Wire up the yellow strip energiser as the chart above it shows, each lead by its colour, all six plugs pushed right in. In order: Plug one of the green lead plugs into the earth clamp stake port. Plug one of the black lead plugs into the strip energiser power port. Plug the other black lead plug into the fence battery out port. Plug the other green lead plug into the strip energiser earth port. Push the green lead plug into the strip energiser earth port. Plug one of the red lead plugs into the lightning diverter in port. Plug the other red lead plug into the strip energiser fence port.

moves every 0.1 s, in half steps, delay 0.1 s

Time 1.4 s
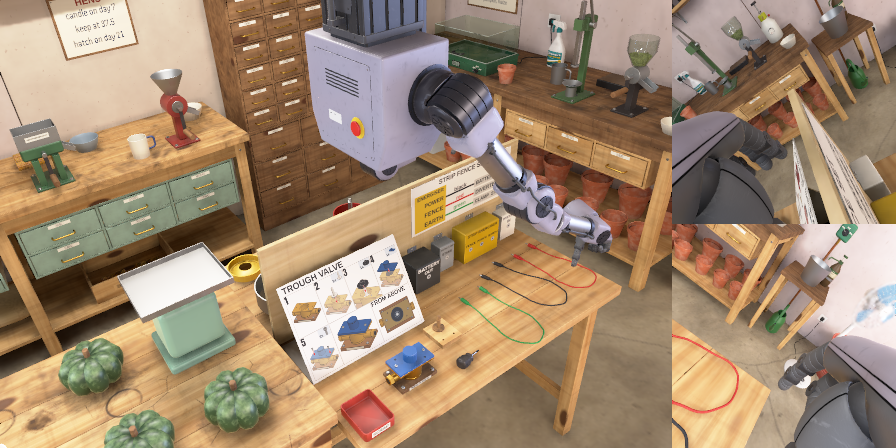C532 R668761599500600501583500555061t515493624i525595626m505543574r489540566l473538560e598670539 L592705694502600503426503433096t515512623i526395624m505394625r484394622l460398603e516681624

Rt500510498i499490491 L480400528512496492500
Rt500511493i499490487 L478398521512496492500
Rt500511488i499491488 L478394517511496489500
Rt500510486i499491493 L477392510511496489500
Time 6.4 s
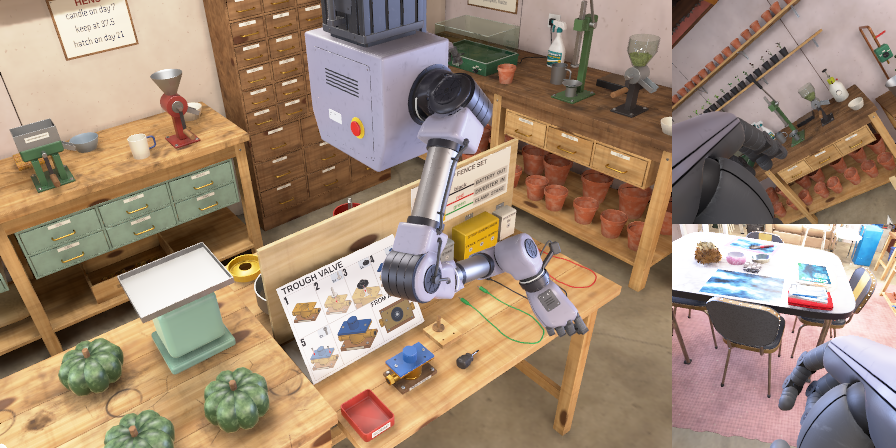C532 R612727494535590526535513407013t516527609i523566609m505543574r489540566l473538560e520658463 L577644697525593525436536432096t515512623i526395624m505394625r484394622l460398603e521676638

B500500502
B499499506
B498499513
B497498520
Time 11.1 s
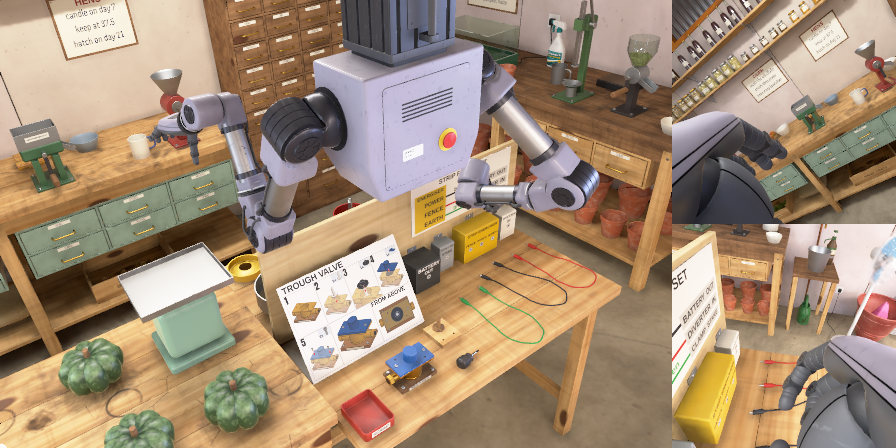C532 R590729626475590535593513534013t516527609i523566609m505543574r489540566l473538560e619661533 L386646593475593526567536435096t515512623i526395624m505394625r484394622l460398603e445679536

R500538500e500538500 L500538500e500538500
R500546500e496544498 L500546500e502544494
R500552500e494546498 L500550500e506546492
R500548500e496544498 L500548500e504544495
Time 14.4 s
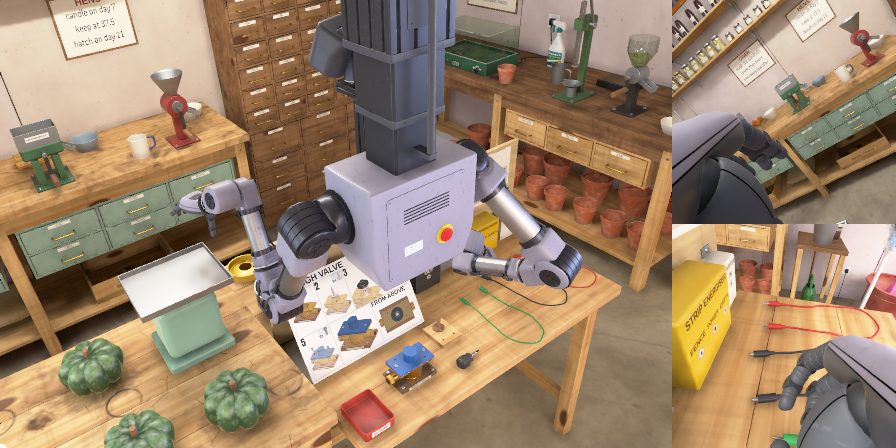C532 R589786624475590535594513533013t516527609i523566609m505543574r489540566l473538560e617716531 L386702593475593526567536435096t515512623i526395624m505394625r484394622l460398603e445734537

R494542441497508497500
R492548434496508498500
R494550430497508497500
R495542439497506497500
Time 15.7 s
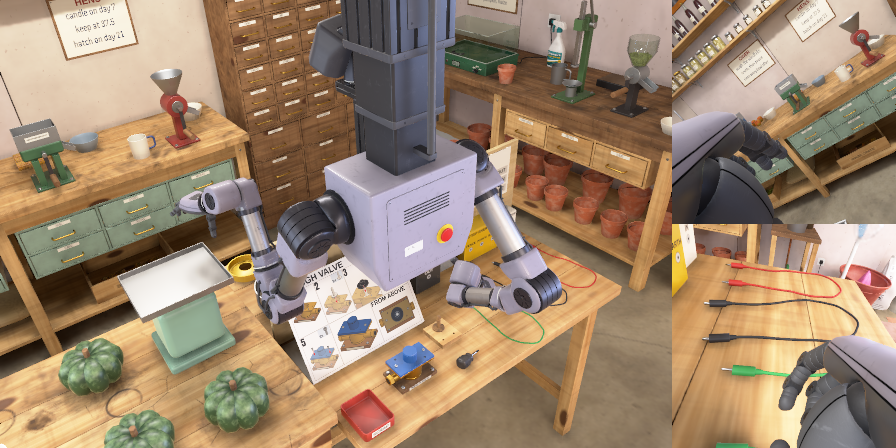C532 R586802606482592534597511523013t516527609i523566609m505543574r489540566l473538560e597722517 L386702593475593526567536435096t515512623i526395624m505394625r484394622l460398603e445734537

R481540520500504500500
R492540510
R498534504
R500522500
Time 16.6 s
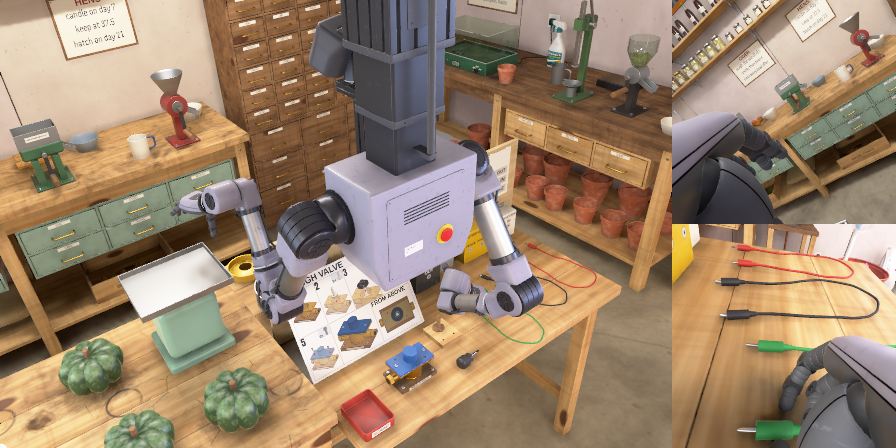C532 R582812610482592535597511521012t516527609i523565609m505543574r489540566l473538560e592727522 L386702593475593526567536435096t515512623i526395624m505394625r484394622l460398603e445734537

Ri500495500
Rt500502500i500495500
Rt500502500i500495500
Rt500502500i500495500
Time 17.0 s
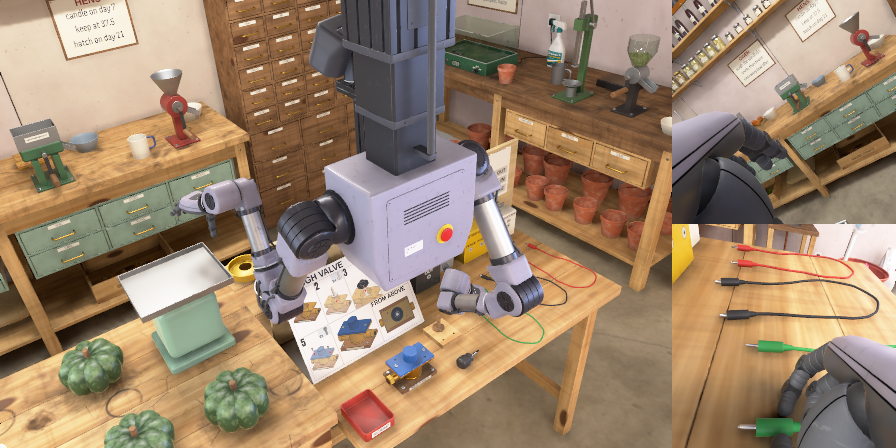C532 R582812610482592535597511521005t516532609i522560609m505543574r489540566l473538560e592727522 L386702593475593526567536435096t515512623i526395624m505394625r484394622l460398603e445734537

Rt500503500i500495500
Rt500503498i500496498l500500499
Rt501512493i499489492m500500497r500500497l500500498
Rt503520488i499483486l500500497
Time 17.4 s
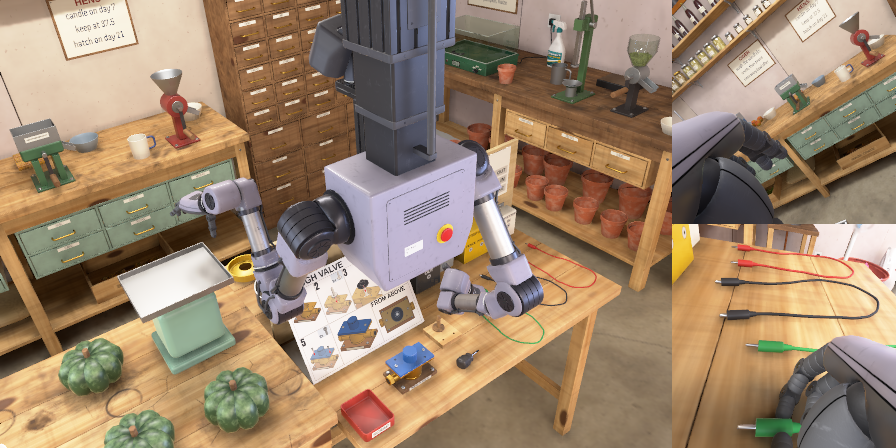C532 R582812610482592535597511521002t516533608i522556609m505543574r489540566l473538559e592727522 L386702593475593526567536435096t515512623i526395624m505394625r484394622l460398603e445734537

Rt503516491i499486490m500500497r500500497
Rt503512495i499489495m500500497r500500497l500500498
Rt503509497i499492497m500500497l500500498
Rm500500497r500500497l500500498
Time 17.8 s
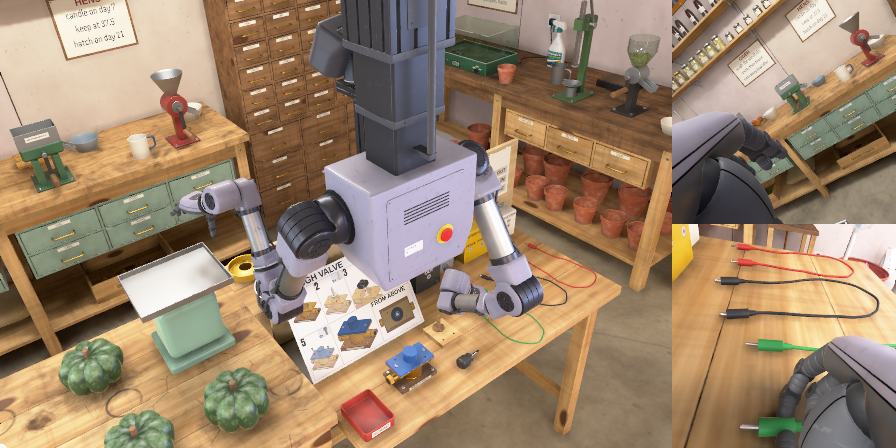C532 R582813610482592535597511521000t514535607i522555608m505543570r489540562l473538556e592727522 L386702593475593526567536435096t515512623i526395624m505394625r484394622l460398603e445734537

Rm500500497r500500497l500500498
R500502500
R500498500i499491495m500500497r500501497l500501498
R502476501498502499500t503511495i499490494m500500497l500501498
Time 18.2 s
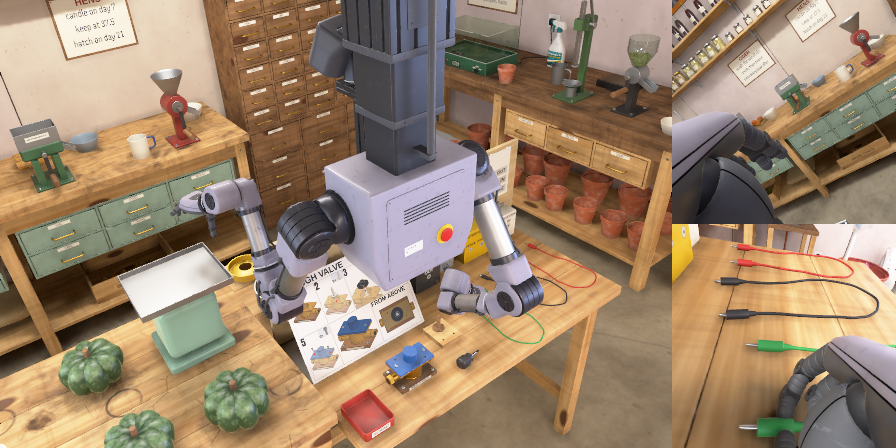C532 R583812610482592535597511521000t514534608i522555609m505543567r489540559l473538554e593727522 L386702593475593526567536435096t515512623i526395624m505394625r484394622l460398603e445734537

R505454509496504498500t503510495i499491495l500501498
R505446535496504498500m500501498r500501499l500501498
R504452560495506496500t503512494i499489494
R501470581493506495500t504515493i499487492m500501499r500502499l500501499
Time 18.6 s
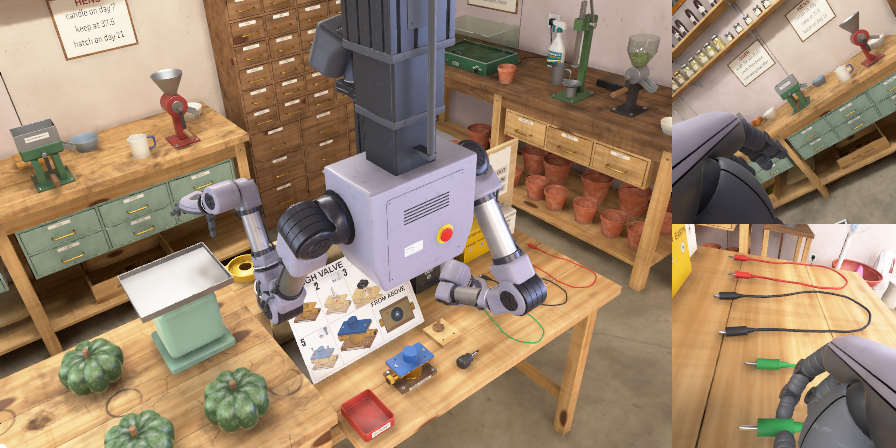C532 R584803614484593533598510518000t514534608i522555609m505544563r488542556l472539552e596728526 L386702593475593526567536435096t515512623i526395624m505394625r484394622l460398603e445734537

R498488588493508495500t503512494i499489494l500501499
R500494591495508496500t504515493i499487492
R498496588495506496500t504517491i499485490
R495496576494506498500t505519490i499484489
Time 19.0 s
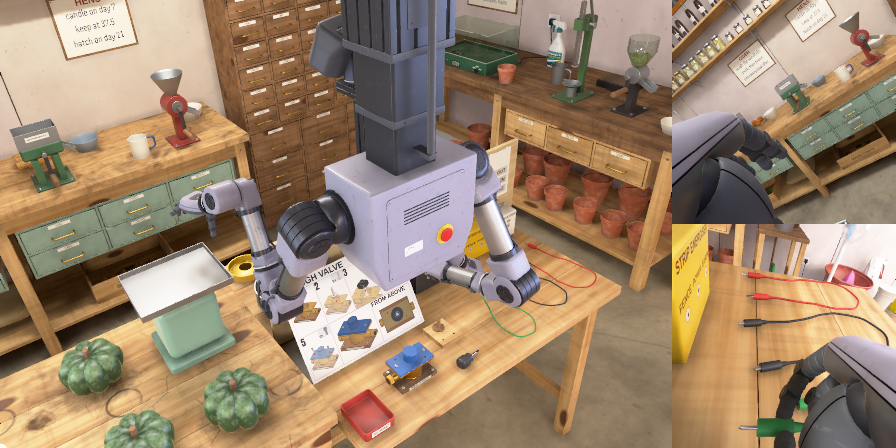C532 R584800633488595530599508512000t514535608i522555609m505545563r488543556l472540550e596735545 L386702593475593526567536435096t515512623i526395624m505394625r484394622l460398603e445734537

R490498567494504498500t505517491i499485490
R485500552t505519490i499484489
R482500538t504514493i499487492m500501499
R488500519t504511495i499490494r500500499
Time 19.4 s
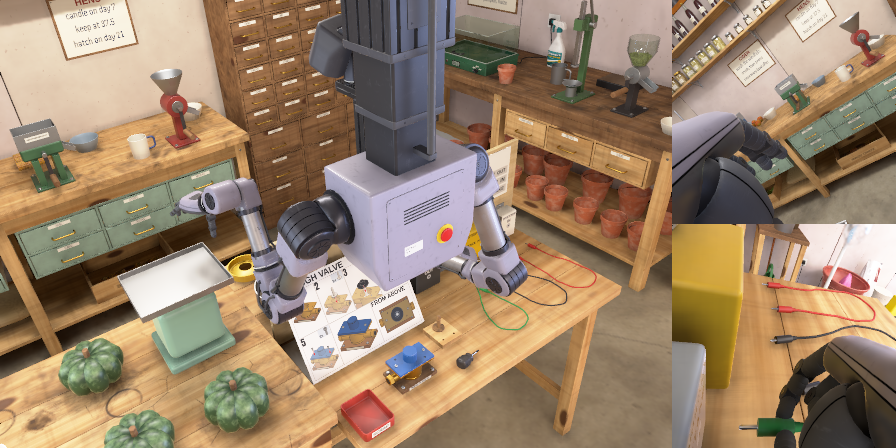C532 R582800646490596527599507510000t514535608i522555609m505545563r488543556l472540550e591739557 L386702593475593526567536435096t515512623i526395624m505394625r484394622l460398603e445734537

Rt504509495i499491495
hold
Rm500500501r500500501
hold
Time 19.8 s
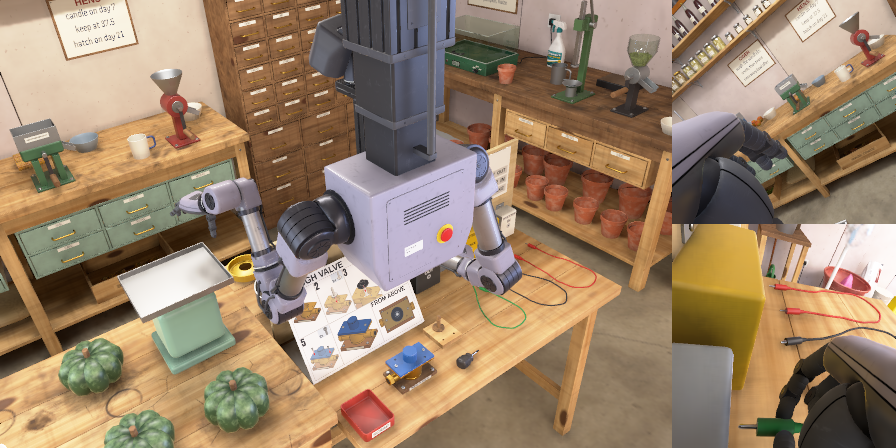C532 R581800648490596527599507510001t515534608i522555609m505546562r488543555l472540550e591739557 L386702593475593526567536435096t515512623i526395624m505394625r484394622l460398603e445734537

hold
R497500501504494502500
R495502502507486503500
R494502504506486502500
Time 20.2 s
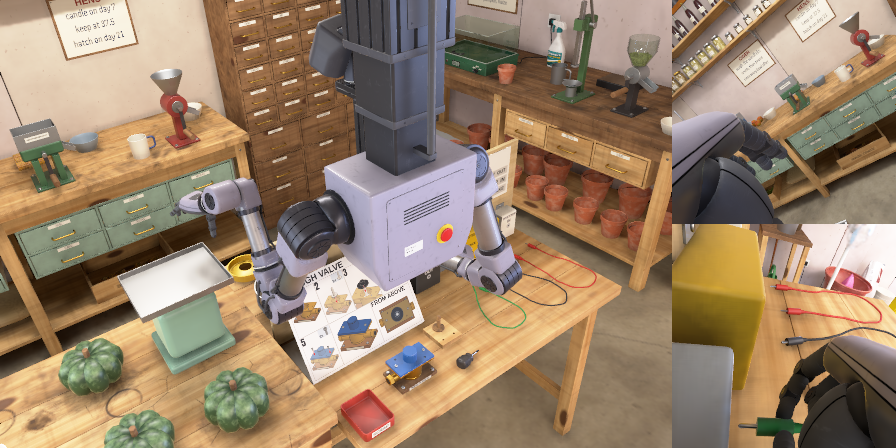C532 R580800648489595529599508513001t515534608i522555609m505546563r488543556l472540550e592739556 L386702593475593526567536435096t515512623i526395624m505394625r484394622l460398603e445734537

R495500507504490502500
R494498508
R495500507
R494500508
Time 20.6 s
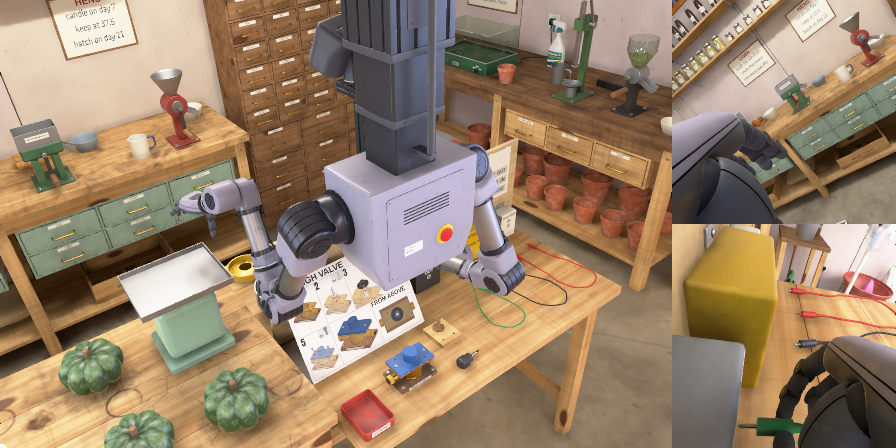C532 R579800649486594530598508519001t515534608i522555609m505546563r488543556l472540550e592739556 L386702593475593526567536435096t515512623i526395624m505394625r484394622l460398603e445734537

R494500510
R494500510
R492498510t504512495
R488496513t504514494i499488493
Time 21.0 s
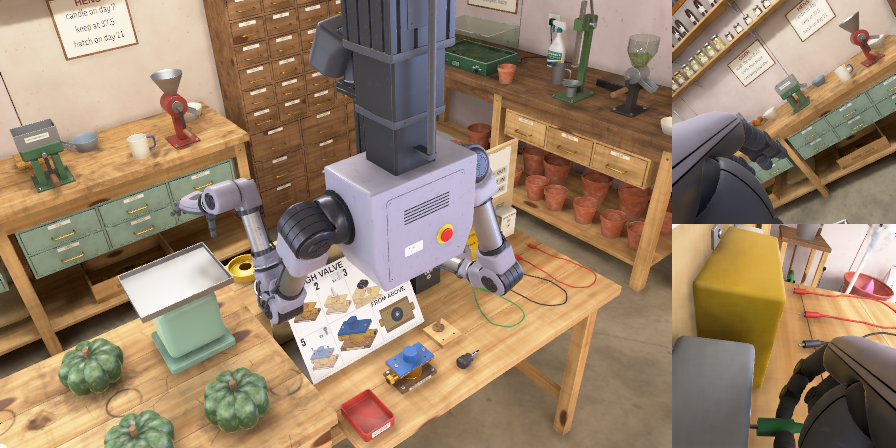C532 R578801651486594530598508519001t515534608i522555609m505546563r488543556l472540550e591739557 L386702593475593526567536435096t515512623i526395624m505394625r484394622l460398603e445734537

R485496515t505516492i499486491
R484494517t505518490i499484489
R482490518t506519489i499482487
R482494518t506521488i498480486
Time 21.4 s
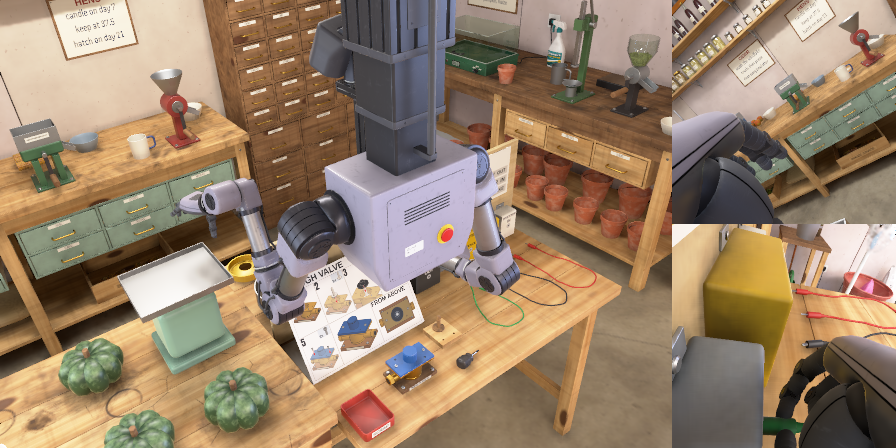C532 R577800652487595530598508519000t514535607i522555609m505546563r488543556l472540550e589740558 L386702593475593526567536435096t515512623i526395624m505394625r484394622l460398603e445734537

R480498518t507520488
R481500520i499479485
R485500522
R486496523
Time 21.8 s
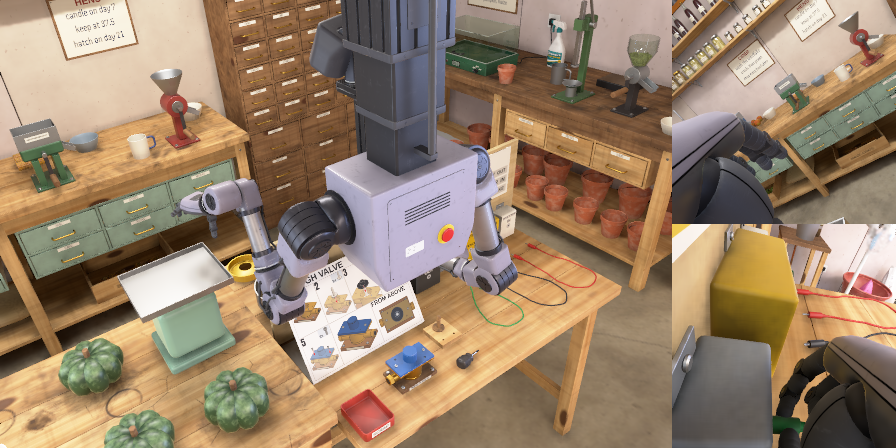C532 R576800653487595530598508519000t512537607i522556609m505546563r488543556l472540550e587740560 L387702593475593526567536435096t515512623i526395624m505394625r484394622l460398603e445734537

R491494518t507519489i499480485
R487492516
R485490515
R486494514
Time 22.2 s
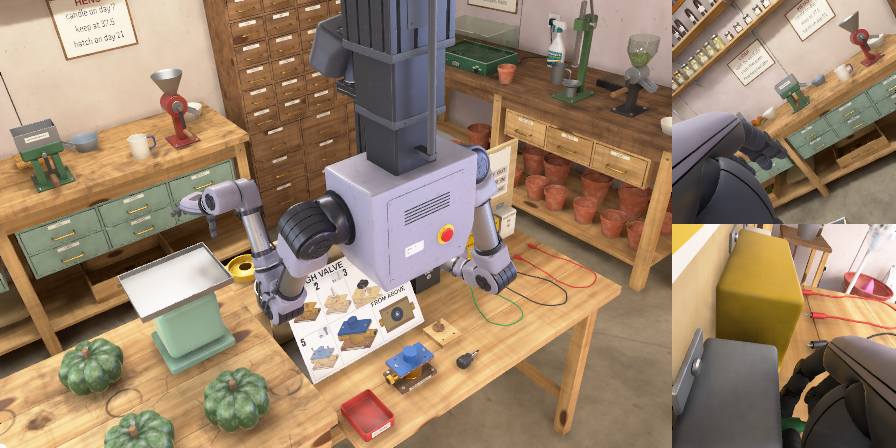C532 R576800654487595530598508519000t511538607i522556609m505546563r488543556l472540550e587740560 L386702593475593526567536435096t515512623i526395624m505394625r484394622l460398603e445734537

R486496514
hold
hold
R490498509t504510495i499489493
R494498504t500499500i500499500
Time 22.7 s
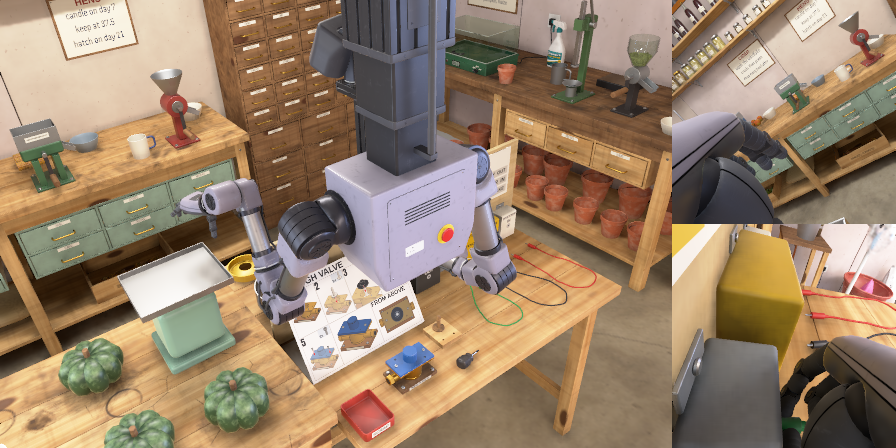C532 R576800654487595530598508518000t511538607i522556609m505546563r488543556l472540550e587740560 L387702593475593526567536435096t515512623i526395624m505394625r484394622l460398603e445734537

R498498499i500500501
R502500496t500499500i500499500
Rt500499500i500500499
R502498494
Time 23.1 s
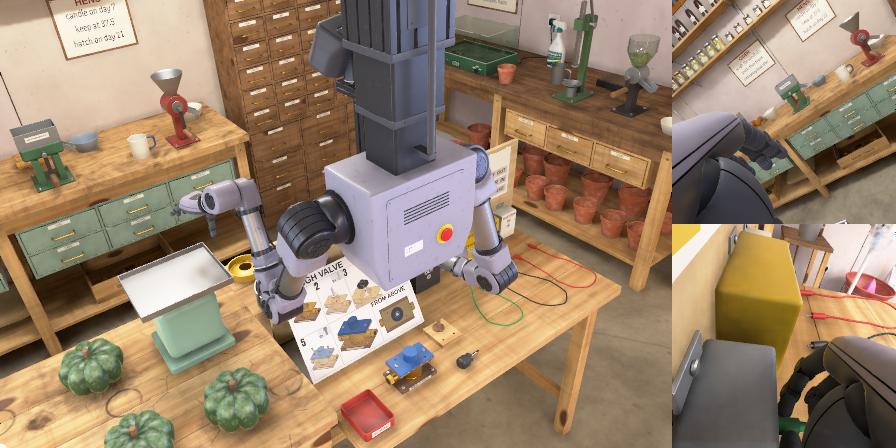C532 R576800653486594531598508519001t510536607i522558610m505546563r488543556l472540550e588740559 L386702593475593526567536435096t515512623i526395624m505394625r484394622l460398603e444734537

R509484484t500495500i500505499
R518466471t503491501i501508499m500499505r500498504l500499504
R530450463t504492501i501508500m500498507r500499505l500499505
R544446462500498500500i501504500m500498507r500499505l500499505
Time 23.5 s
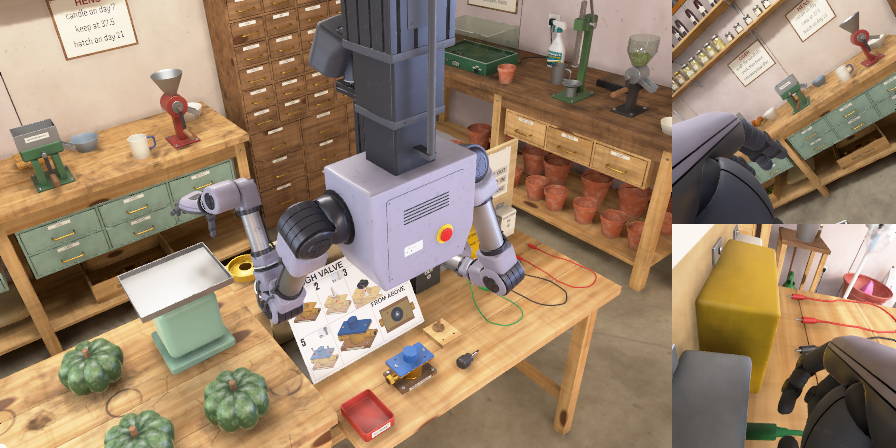C532 R579794648486594530598508519011t513529608i523565609m505544567r488542559l472539553e595737554 L386702593475593526567536435096t515512623i526395624m505394625r484394622l460398603e444734537

R567462478502494501500t502499501i500500501m500499507r500499505l500499504
R588484497503490503500r500499504l500499504
R599498512503488503500r500499504l500499503
R603506518503488503500t501500500l500499502
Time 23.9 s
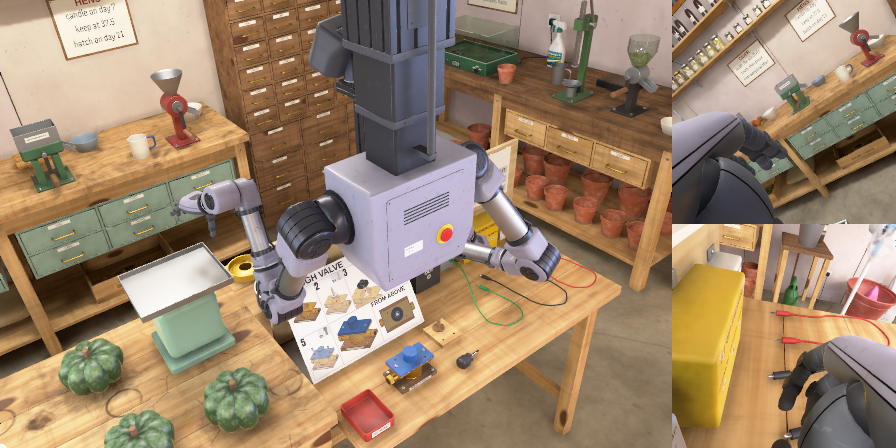C532 R594789645483593531597509524012t515527608i523566610m505543573r489541564l473538558e614727554 L386702593475593526567536435096t515512623i526395624m505394625r484394622l460398603e444734536

R604512521503488503500m500500501
R602514520503488503500
R593526516504488502500
R582540512504490502500
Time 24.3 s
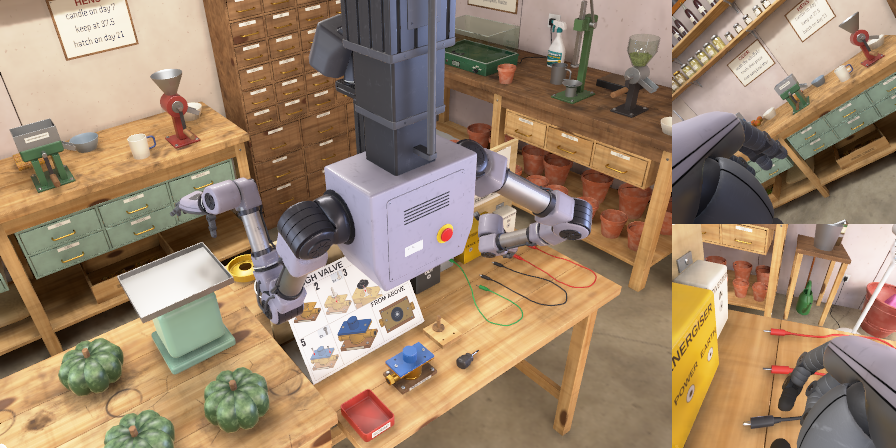C532 R618793650478592532593511534012t516527608i523565610m505543574r489541566l473537559e638701567 L386702593475593526567536435096t515512623i526395624m505394625r484394622l460398603e444734537

R556544506502494501500
R536538502502498501500
R514522502
R504508500500500500500
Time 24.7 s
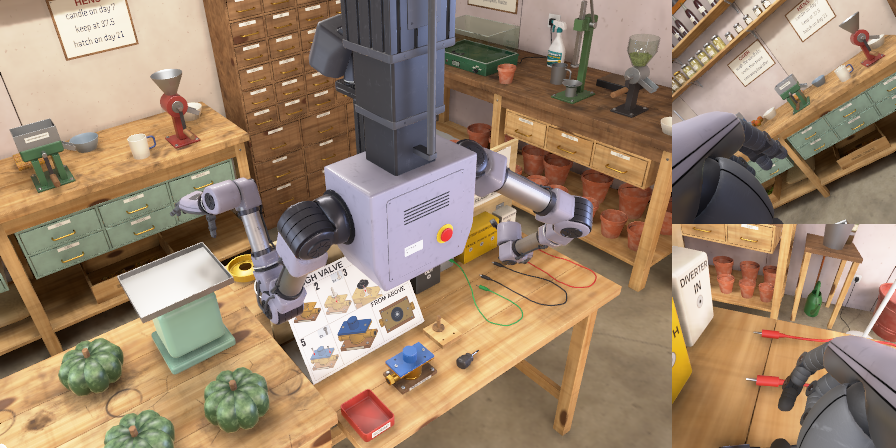C532 R627800651476591532592511537012t516527608i523565610m505543574r489541566l473537559e637703565 L386702593475593526567536435096t515512623i526395624m505394625r484394622l460398603e444734537

R500500500
hold
R497502501
R484514513500494500500
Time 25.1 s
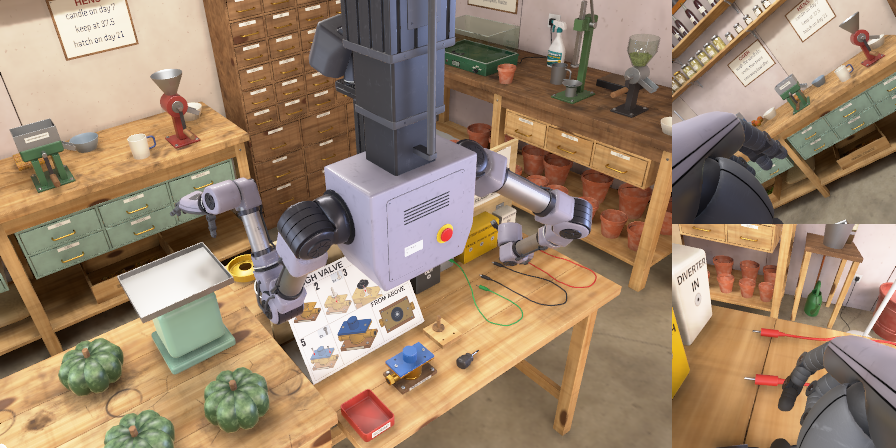C532 R627800651476592532592511537012t516527608i523565610m505543574r489541566l473537559e637703565 L386702593475593526567536435096t515512623i526395624m505394625r484394622l460398603e445734537

R472528525500490500500
R472538527500492500500
R479542519500494500500
R488540508
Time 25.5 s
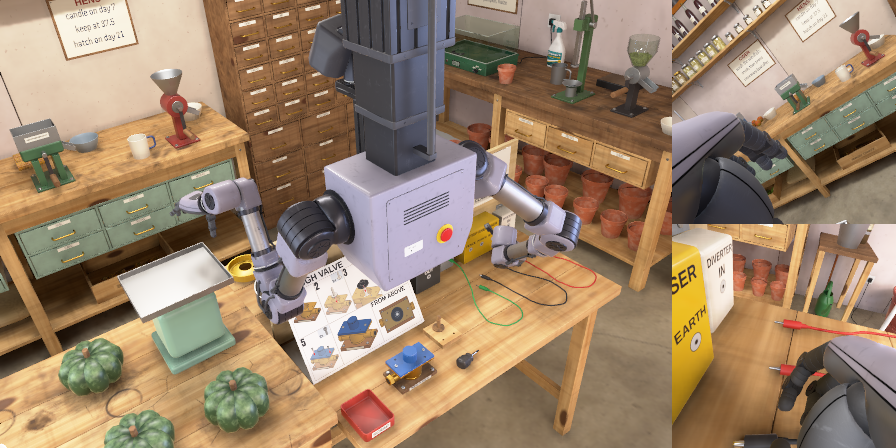C532 R622808656474592530590511543012t516527608i523565610m505543574r489541566l473537559e628715565 L386702593475593526567536435096t515512623i526395624m505394625r484394622l460398603e445734537

R495536502
R500522500
R500506500
hold
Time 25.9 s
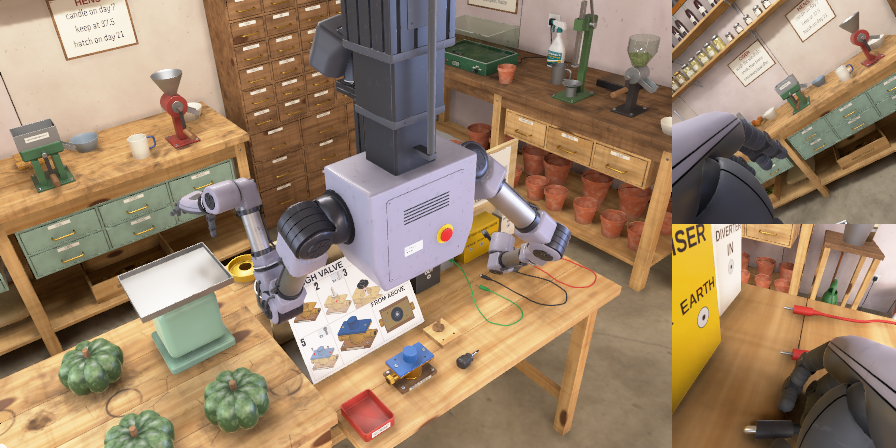C532 R621812657474592530589511543011t516527608i522564609m505543574r489541566l473537559e624720565 L386702593475593526567536435096t515512623i526395624m505394625r484394622l460398603e445734537

Ri500502501
Rt500501500i500499501
Rt500505500i500496500
hold
Ri500495500
Rt500502500i500496501
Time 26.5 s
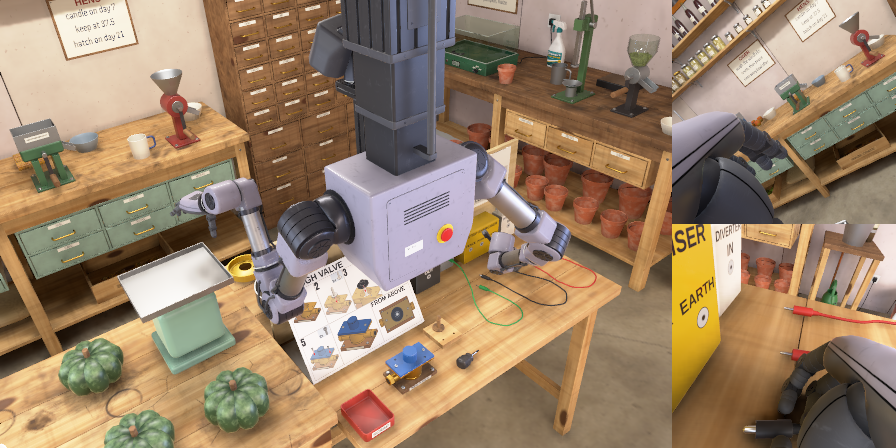C532 R621812656474592530589511543006t516531608i522561609m505543574r489541566l473537559e624720565 L386702593475593526567536435096t515512623i526395624m505394625r484394622l460398603e445734537

Rt500502500i500496501
Rt500502500i500496500
Rt500499500i500499500
Rt501507496i500493495m500500498r500500499l500500499
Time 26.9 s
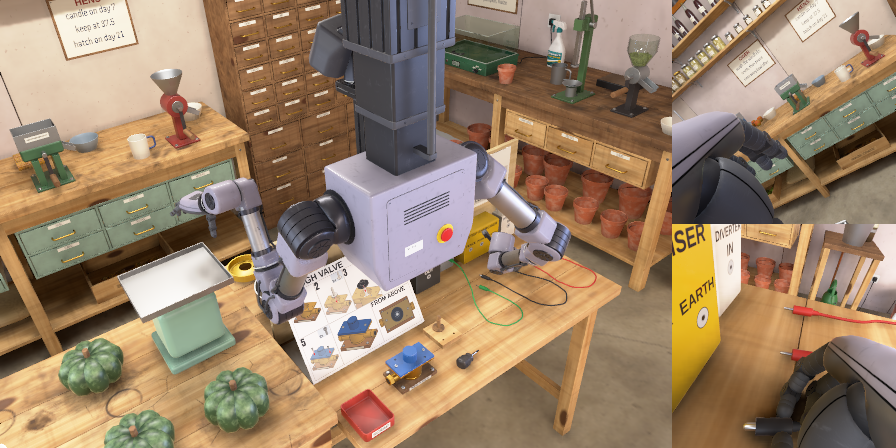C532 R621812656474592531589511543002t516533609i522557610m505543574r489541566l473537559e624720565 L386702593475593526567536435096t515512623i526395624m505394625r484394622l460398603e445734537

Rt502516491i499485490m500500497r500500497l500500497
Rt503522487i498481486m500500497
Rt503517492i499486492m500500497r500500497
Rt503513495i499489495m500500497r500500497l500500498
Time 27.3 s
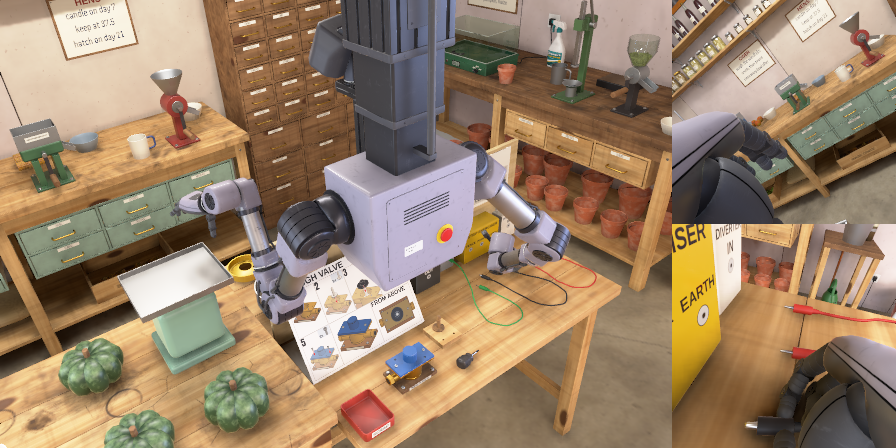C532 R621813656474592530589511543000t514535607i522555607m505543572r489541563l473537557e623720565 L386702593475593526567536435096t515512623i526395624m505394625r484394622l460398603e445734537

Rt503509497i499492497m500500497l500500498
Rt503510496i499491496m500500497r500500497l500500498
R500498500t504514493i499488492m500500497r500501497l500501498
R501476498499504497500t505516492i499485491m500500497l500501498
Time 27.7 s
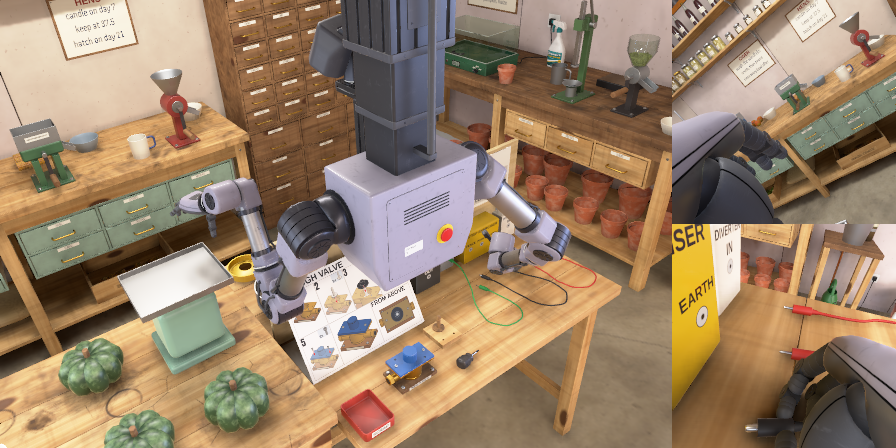C532 R621812656474592530589511543000t514535608i522555609m505543568r489541560l473537554e624719565 L386702593475593526567536435096t515512623i526395624m505394625r484394622l460398603e445734537

R501452498497510497500i499486491m500500497r500501497l500501498
R497444503495518496500t504512494i499490494m500500497l500501498
R491454507493524495500t504514493i499488493m500501498r500501498
R485472509492528494500t505516492i499486491l500501499
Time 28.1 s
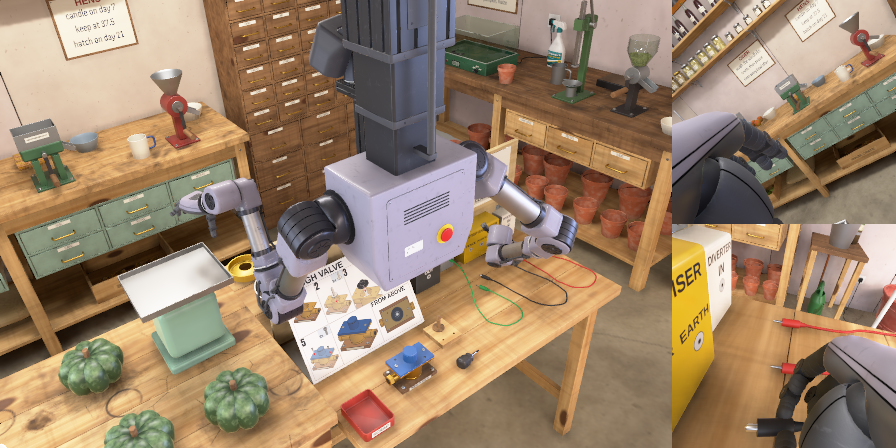C532 R621803656479593530594510534000t514535608i522555609m505544564r488542556l473539552e629714567 L386702593475593526567536435096t515512623i526395624m505394625r484394622l460398603e445734537

R485486511492530494500t505518490i499484489m500501499l500501499
R482496517493526495500t506521488i499482487
R479498524493522495500t506521487i499481486
R477500529495514496500t505517491i499485490r500501500
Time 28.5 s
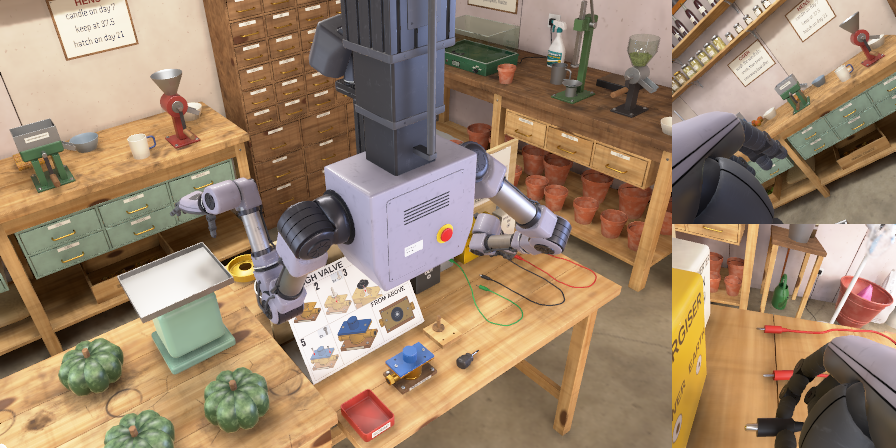C532 R619800658488595529598508516000t514535608i522555608m505545563r488543556l472540551e624719570 L386702593475593526567536435096t515512623i526395624m505394625r484394622l460398603e445734537

R479500530499506497500t505514493i499487492
R489500517t504509496i499492496m500501499r500501499l500501499
R496500505
hold
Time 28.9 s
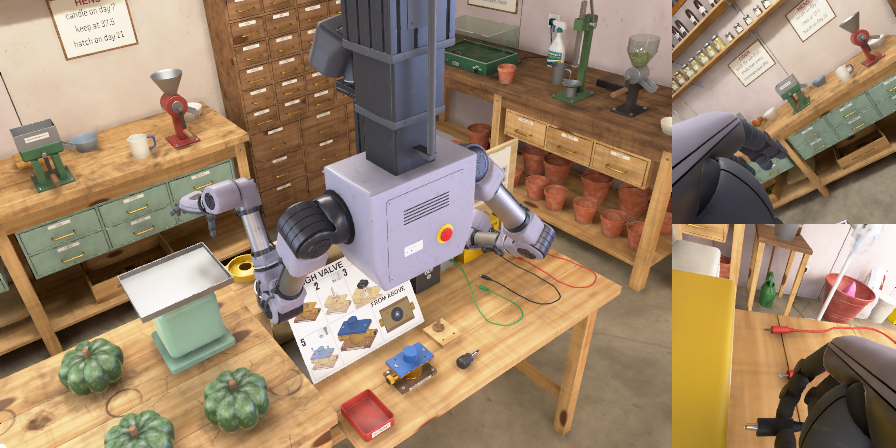C532 R615800664491596528599507509000t514535608i522555609m505545562r488544555l472540551e617725574 L386701593475593526567536435096t515512623i526395624m505394625r484394622l460398603e445734537

Rr500499501l500500501
R499500502
R498502506505494504500
R494502508510488508500
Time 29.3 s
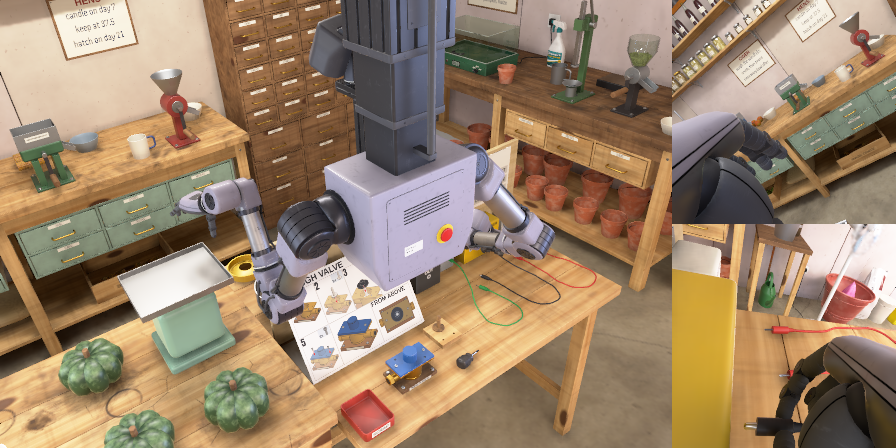C532 R614800664491595528599507510001t515535608i522555609m505546562r488543556l472541551e617725574 L386702593475593526567536435096t515512623i526395624m505394625r484394622l460398603e445734537

R494502508510488506500
R492502510507492503500
R492502510504496502500
R494500510
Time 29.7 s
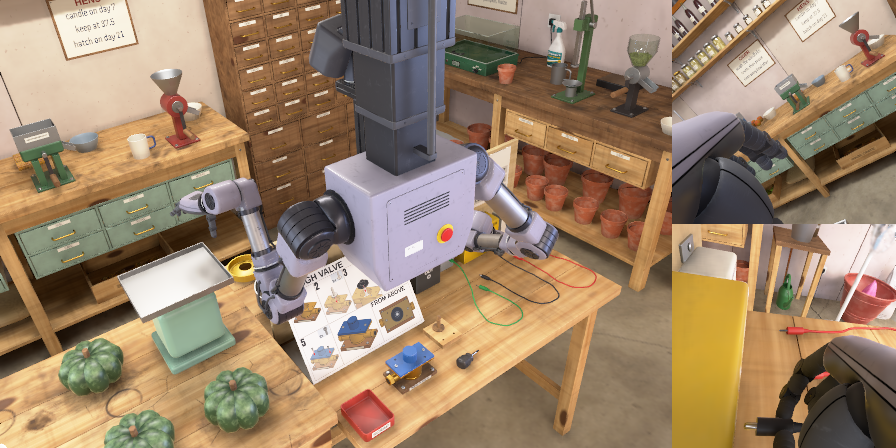C532 R613801666485593533598510518001t515535608i522555609m505546562r488543556l472541551e618724573 L386702593475593526567536435096t515512623i526395624m505394625r484394622l460398603e445734537

R496498509
R494498508
R491496511t504512494i499489494m500499501
R488494513t505514492i499487492
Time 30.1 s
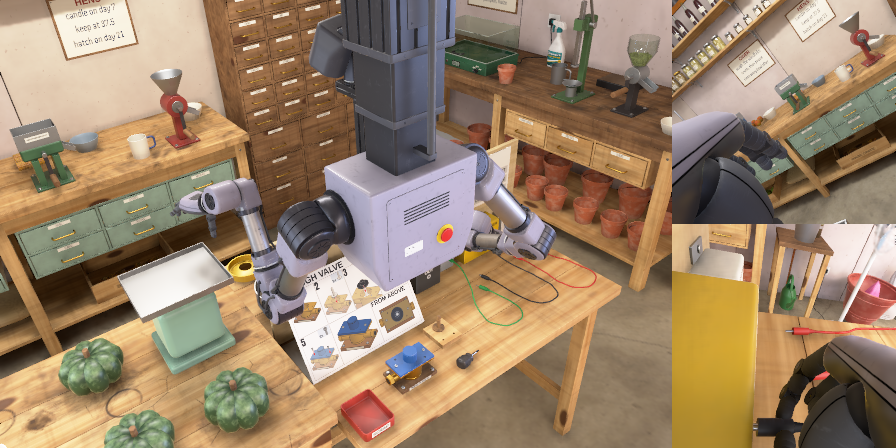C532 R612801667485593533598510518001t514535608i522555609m505546562r488543556l472541551e617725574 L386702593475593526567536435096t515512623i526395624m505394625r484394622l460398603e445734537

R485492515t505517491i499485490
R484490517t506518490i499484489
R481492516t507520488i499482487
R481498516t507521488i498481486
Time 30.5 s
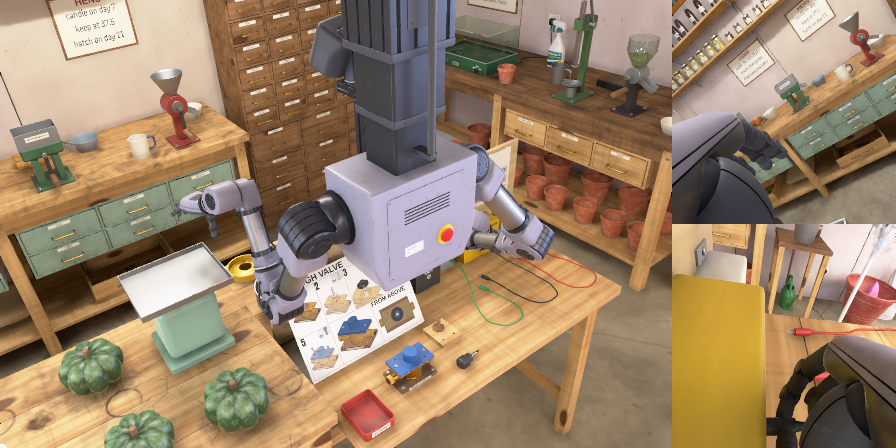C532 R611800668485593533598509517000t513536607i522555609m505545563r488543556l472541551e616725574 L386702593475593526567536435096t515512623i526395624m505394625r484394622l460398603e445734537

R482502518
R485502522t508520488
R486496523
R491494518
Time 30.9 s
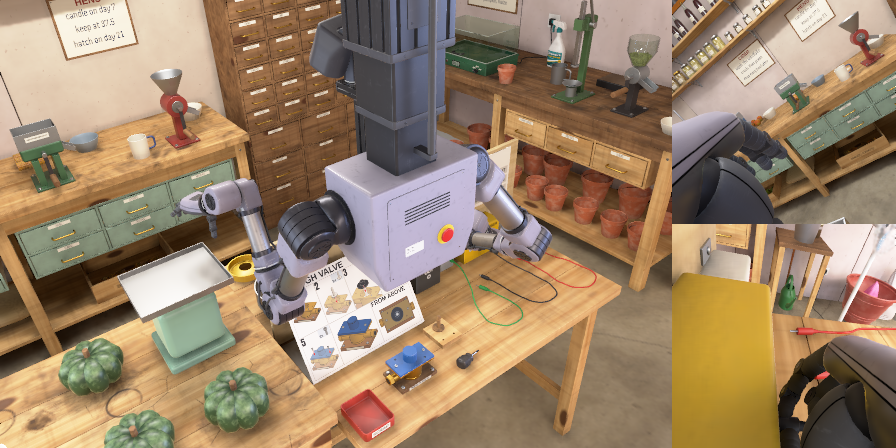C532 R610800670485593533598509517000t512537607i522556609m505545563r488543556l472541551e614727575 L387702593475593526567536435096t515512623i526395624m505394625r484394622l460398603e445734537

R489490517
R485490515
R485492515
R485496515
